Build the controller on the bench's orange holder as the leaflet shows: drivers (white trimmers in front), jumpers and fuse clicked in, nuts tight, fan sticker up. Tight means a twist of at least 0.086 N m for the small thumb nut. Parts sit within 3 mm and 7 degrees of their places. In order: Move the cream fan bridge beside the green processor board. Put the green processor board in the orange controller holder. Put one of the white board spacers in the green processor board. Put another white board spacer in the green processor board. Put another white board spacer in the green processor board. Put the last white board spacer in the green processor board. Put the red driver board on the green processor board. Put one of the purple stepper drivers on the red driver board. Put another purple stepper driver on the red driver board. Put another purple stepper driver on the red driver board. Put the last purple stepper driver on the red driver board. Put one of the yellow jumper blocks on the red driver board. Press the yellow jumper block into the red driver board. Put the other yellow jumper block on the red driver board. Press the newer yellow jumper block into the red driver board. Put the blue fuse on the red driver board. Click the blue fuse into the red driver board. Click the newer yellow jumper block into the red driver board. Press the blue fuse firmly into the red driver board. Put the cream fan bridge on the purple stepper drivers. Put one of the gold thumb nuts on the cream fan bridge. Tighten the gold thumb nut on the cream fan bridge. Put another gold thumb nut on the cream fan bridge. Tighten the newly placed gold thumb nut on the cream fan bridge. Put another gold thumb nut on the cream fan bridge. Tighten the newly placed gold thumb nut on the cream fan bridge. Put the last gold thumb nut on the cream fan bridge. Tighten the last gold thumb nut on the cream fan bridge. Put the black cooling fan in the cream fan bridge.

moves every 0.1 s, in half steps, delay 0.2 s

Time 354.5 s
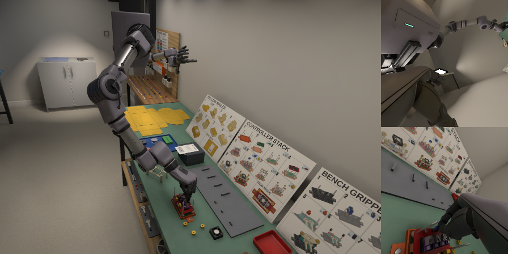C526 R512668426513596476597483483000t513543624i521549625m505545563r488543556l472540551e430564439 L507559613587482454549539578096t515512623i526395624m505394625r484394622l460398603e405581690

R492508501
R490508499
R490512499
R490516501
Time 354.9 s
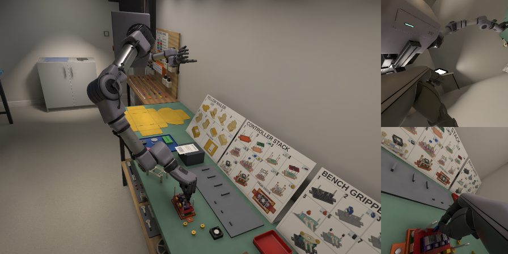C526 R511668426513596476597483483000t513543624i521549625m505545563r488543556l472540551e430564439 L507559613587482454549539578096t515512623i526395624m505394625r484394622l460398603e405581690

hold
hold
hold
R488514499
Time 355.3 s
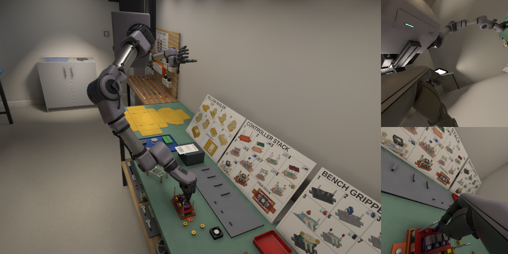C526 R511668426513596476597482483000t513543624i521549625m505545563r488543556l472540551e430565439 L507559613587482454549539578096t515512623i526395624m505394625r484394622l460398603e405581690

R488514497
R486516498t503509497i499489496
R486518500t503506498i500493497m500500501r500499501l500499501
R488518497i499492497m500500503r500499503
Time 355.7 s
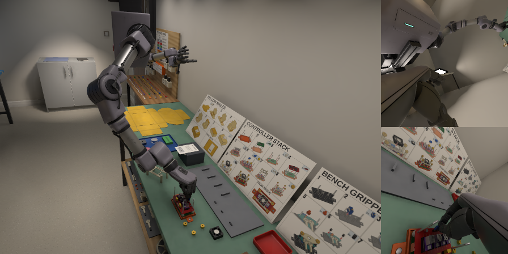C526 R511668426514596476597482483000t513543624i521549625m505545563r488543556l472540551e430565439 L507559613587482454549539578096t515512623i526395624m505394625r484394622l460398603e405581690

Rt503508498i499491497l500499502
R488518497m500499503r500499503
R488518499
R486518500l500500501
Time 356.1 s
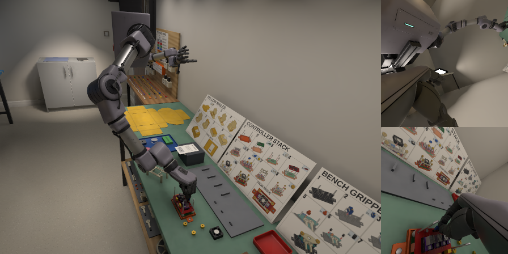C526 R511668426514596476597482483000t513542624i521549625m505545565r488542558l472539553e430565439 L507559613587482454549539578096t515512623i526395624m505394625r484394622l460398603e405581690

Rm500500501
hold
R486518498
hold
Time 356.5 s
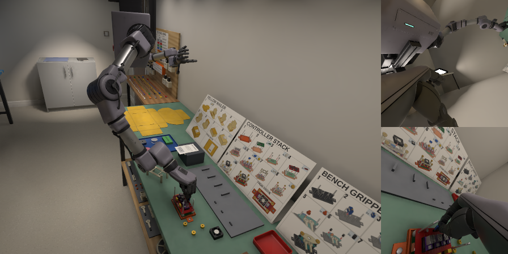C526 R511668426514596476597482483000t513542624i521550625m505544567r488541560l473539554e430565439 L507559613587482454549539578096t515512623i526395624m505394625r484394622l460398603e405581690

hold
hold
hold
hold
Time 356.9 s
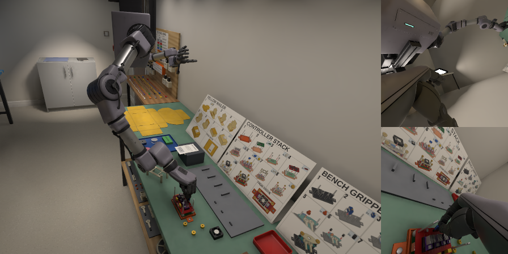C526 R511668426514596476597482483000t513543624i521550626m505544567r488541560l473539554e430565439 L507559613587482454549539578096t515512623i526395624m505394625r484394622l460398603e405581690

R485518496
R485520496
R486522498
R485522496
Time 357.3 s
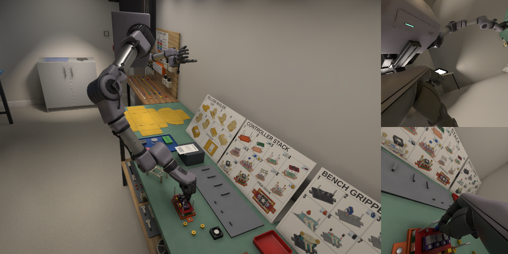C526 R511668426514596476597482483000t513543624i521550626m505544567r488541560l473539554e430565439 L507559613587482454549539578096t515512623i526395624m505394625r484394622l460398603e405581690

hold
R486522498499500504500
hold
hold
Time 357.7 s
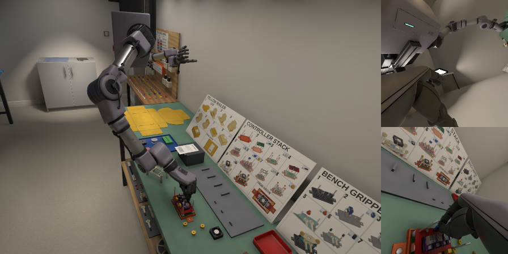C526 R511668426514596476597482484000t513542624i521550625m505544567r488541560l473539554e430565439 L507559613587482454549539578096t515512623i526395624m505394625r484394622l460398603e405581690

R484522498
R482522498
R481522496
R483522496
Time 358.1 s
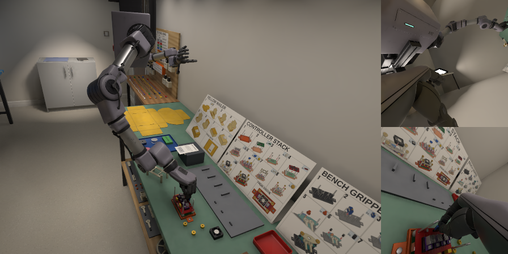C526 R511668426514596476597482484000t513542624i521550626m505544567r488541560l473539554e430565439 L507559613587482454549539578096t515512623i526395624m505394625r484394622l460398603e405581690

R486522498
hold
hold
hold
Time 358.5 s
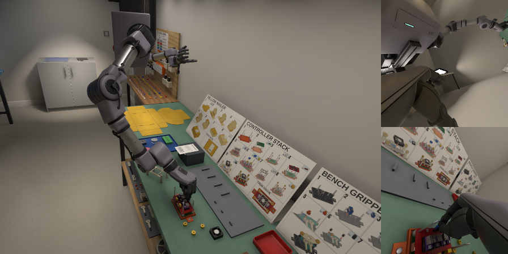C526 R511668426514596476597482484000t513543624i521550626m505544567r488541560l473539554e430565439 L507559613587482454549539578096t515512623i526395624m505394625r484394622l460398603e405581690

hold
hold
R487514496
R491508495
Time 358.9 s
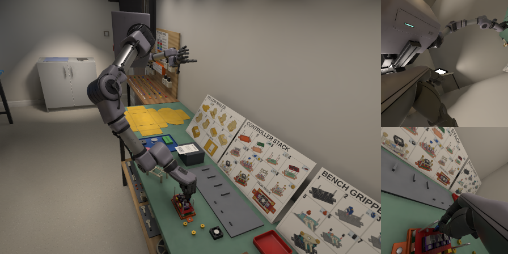C526 R511668426514596476597482484000t513543624i521550626m505544567r488541560l473539554e430565439 L507559613587482454549539578096t515512623i526395624m505394625r484394622l460398603e405581690

R493504493
R493502493
R495498495t502506498i499494498
R498494496m500500501r500500501l500499501
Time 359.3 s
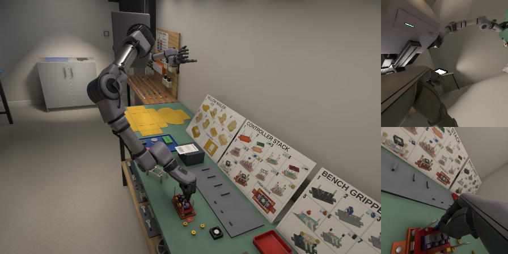C526 R511668426513596476597483484000t513543624i521550625m505544567r488541560l473539554e430564438 L507559613587482454549539578096t515512623i526395624m505394625r484394622l460398603e405581690

R498490498t503507498m500500502r500500502
R500486498t503506498l500499501
R498484496t503503499i500497499m500500502r500499502l500500502
R493486495t502497500i500503500m500500504r500499503l500500503
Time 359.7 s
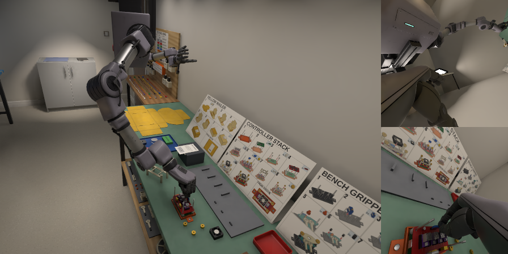C526 R510666425512596476597483484000t513542624i521550626m505544569r488541561l473538555e431561437 L507559613587482454549539578096t515512623i526395624m505394625r484394622l460398603e405580690

R496490497t502494500i501507500m500500505r500499504l500499504
Ri501508500
Rt501496500
R498502500t500498500
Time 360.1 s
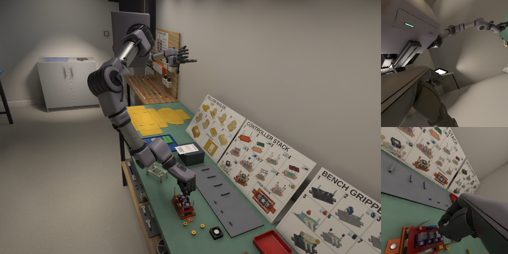C526 R510663425512596476597483484000t515538624i521553626m505544573r489540565l473538559e434556435 L507559613587482454549539578096t515512623i526395624m505394625r484394622l460398603e405580690

Rt500501500i500499500
R502496500506500501500t500501500
R504494501510500503500
R506500501510498503500
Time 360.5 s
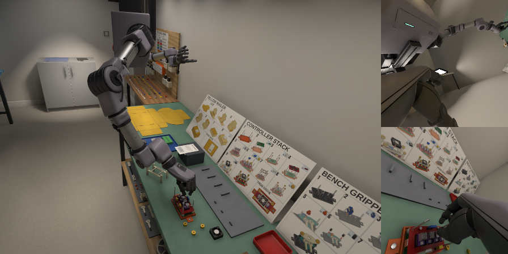C526 R509663425512596476597483483000t515536624i521557626m505544574r489540566l473537559e434556435 L507559614587482454549539578096t515512623i526395624m505394625r484394622l460398603e405580690

R502512504510500501500
R500516502
R500516502
hold
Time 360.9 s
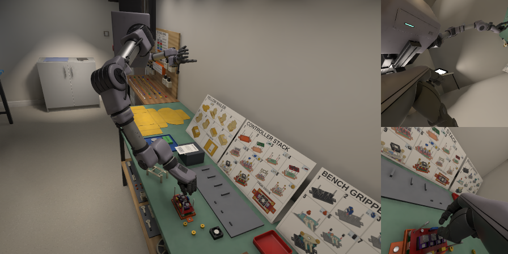C526 R510664425511598484597486482000t515536624i521556625m505544574r489540566l473537559e437554433 L507559613587482454549539578096t515512623i526395624m505394625r484394622l460398603e405581690

hold
hold
hold
Rt500502500i500499500
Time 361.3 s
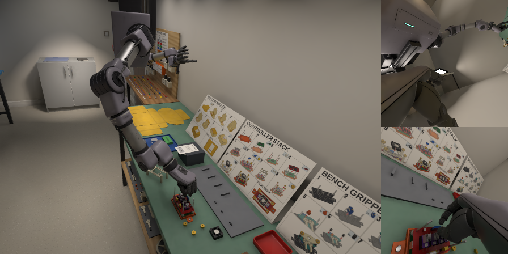C526 R510666426511598484597486482000t515536624i521556625m505544574r489540566l473537559e436557435 L507559613587482454549539578096t515512623i526395624m505394625r484394622l460398603e405580690

Rt500505500i500495500
hold
Rt500505500i500495500
R500502500t500504499i500495499m500500499
R500504500t500509497i499490496m500500497r500500498l500501498
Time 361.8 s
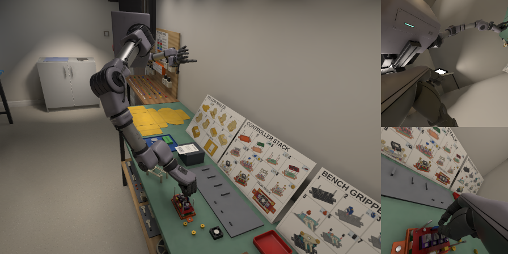C526 R510666426511598484597486482000t515540625i521552626m505544574r489540566l473537559e436557435 L507559613587482454549539578096t515512623i526395624m505394625r484394622l460398603e405581690

R500506500t501509497r500500497l500500497
R500506500t501505498i500495498m500500497r500500497
R500506500m500500497r500500497l500500498
R498506500m500500497r500501498l500501498
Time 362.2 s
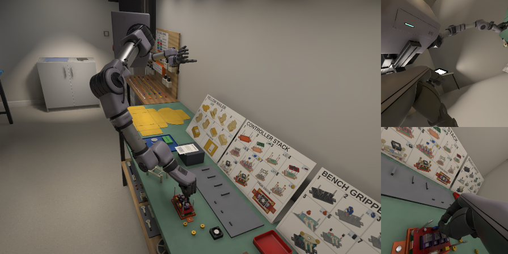C526 R510667426511598484597486482000t514542624i521550625m505544572r489540563l473538557e435558435 L507559613587482454549539578096t515512623i526395624m505394625r484394622l460398603e405581690

R498506500t501505499r500501498
Rt501504499i500496499
R500504500
Rt501506498i499494498
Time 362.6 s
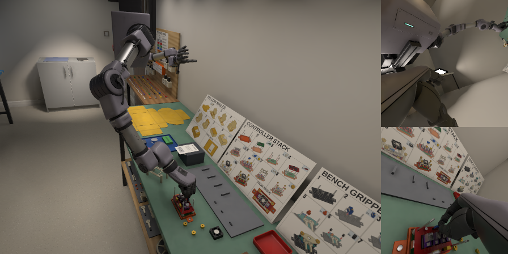C526 R510668426511598484597486482000t514542624i521551626m505544569r489541561l473538555e434559436 L507559613587482454549539578096t515512623i526395624m505394625r484394622l460398603e405581690

Rt502512496i499488495m500500499r500500499
Rm500500497r500501498l500501498
R498506498t503514495i499487494
R498508498m500500497r500501498l500501498
R496510499m500501498r500501498l500501498
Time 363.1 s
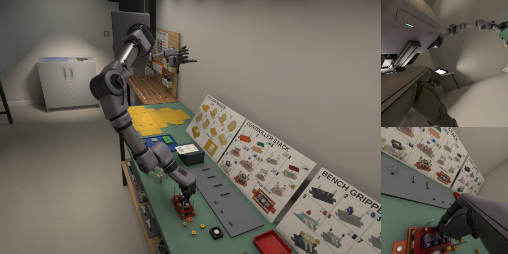C526 R511668426511598484597486482000t513542624i521549625m505544567r488541560l473539554e434559436 L507559613587482454549539578096t515512623i526395624m505394625r484394622l460398603e405581690

R496510499i499488495m500501498r500501498
Rm500501498
Rr500500499
Rt503510497i499492497
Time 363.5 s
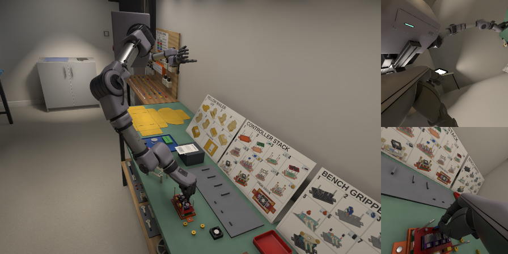C526 R511668426512598484597485482000t513542624i521549625m505545564r488543557l472540552e434560436 L507559613587482454549539578096t515512623i526395624m505394625r484394622l460398603e405581690

Rt503508498i500494498m500499502r500499501l500500501
Rm500499503r500499502l500499502
Rt503509497i499493497m500499503r500499503
Rt503510497m500500502
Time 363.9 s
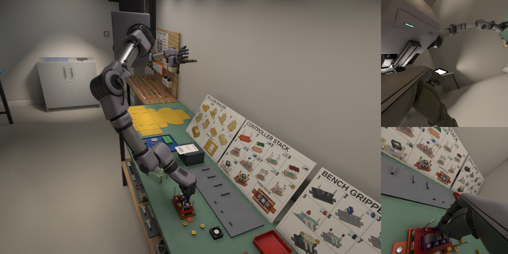C526 R511668426512598484597485483000t513542624i520548625m505545563r488543556l472540552e435560436 L507559613587482454549539578096t515512623i526395624m505394625r484394622l460398603e405581690

R494512497m500500502l500500501
R492512497r500500501
R490514497t503511497
R490516497
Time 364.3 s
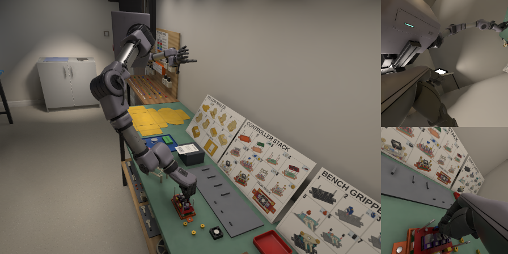C526 R511668426512598484597485482000t513541625i520547625m505544566r488542559l473539553e435560436 L507559613587482454549539578096t515512623i526395624m505394625r484394622l460398603e405581690

R489516495
Ri499493497
hold
hold
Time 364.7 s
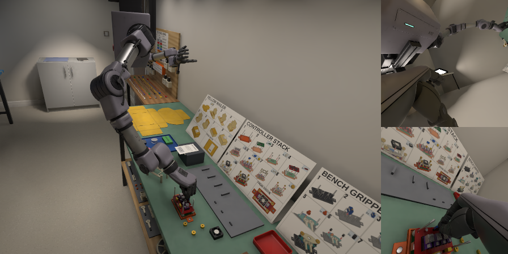C526 R511668426512598484597485483000t512542625i520547625m505544567r488542560l473539554e435560436 L507559613587482454549539578096t515512623i526395624m505394625r484394622l460398603e405581690

R487518496
hold
R485520496
R485520494
hold
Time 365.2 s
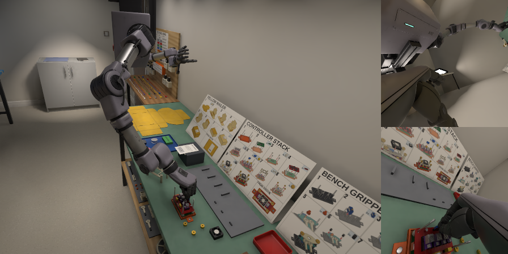C526 R511668426512598484597485482000t512542625i520547624m505544567r488542560l473539554e434560436 L507559613587482454549539578096t515512623i526395624m505394625r484394622l460398603e405581690

R487520492499500504500
R487520494
R487520496
R485520496
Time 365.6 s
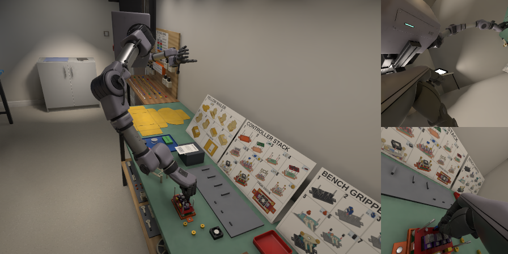C526 R511668426512598485597485483000t512542625i520547624m505544567r488542560l473539554e435560436 L507559613587482454549539578096t515512623i526395624m505394625r484394622l460398603e405581690

R483520496
hold
R483520494
hold
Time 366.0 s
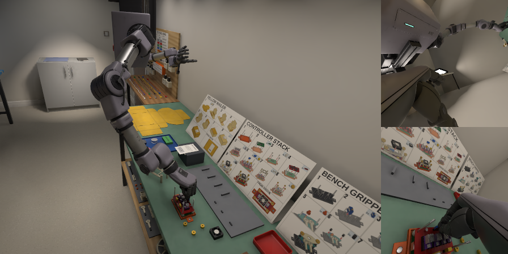C526 R511668426512598485597485483000t512542625i520547624m505544567r488542560l473539554e435560436 L507559613587482454549539578096t515512623i526395624m505394625r484394622l460398603e405581690

R485520494
hold
hold
hold
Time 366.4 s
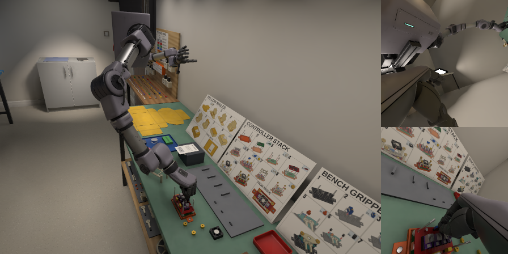C526 R511668426512598485597485483000t512542625i520547624m505544567r488542560l473539554e435560436 L507559613587482454549539578096t515512623i526395624m505394625r484394622l460398603e405581690

R487514494
R491508495
R493502495
R495498495
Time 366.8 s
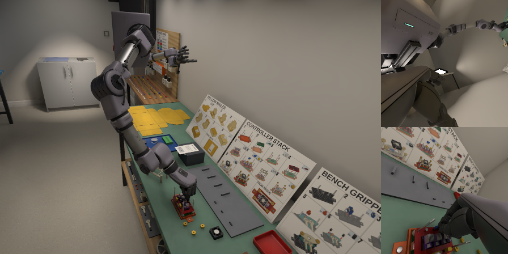C526 R511668426512598485597486483000t512542625i520547624m505544567r488542560l473539554e435560436 L507559614587482454549539578096t515512623i526395624m505394625r484394622l460398603e405581690

R497496494
R497494494t503511497
R499496494t502503500i500503501l500499501
R499500494t502502499m500500503r500499503l500499503
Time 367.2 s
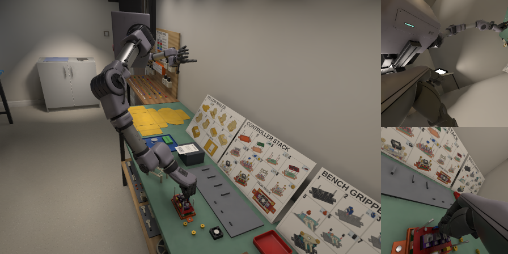C526 R511667425511598484598486482000t513541625i520547624m505544567r488542560l473539554e435559435 L507559614587482454549539578096t515512623i526395624m505394625r484394622l460398603e405581690

R500504496i500502501m500499505r500499504l500499504
R500506498r500499504
R500506496t502505499i500497499m500500503r500499503
R499506494t502513496i499489496m500500499r500500499l500500499
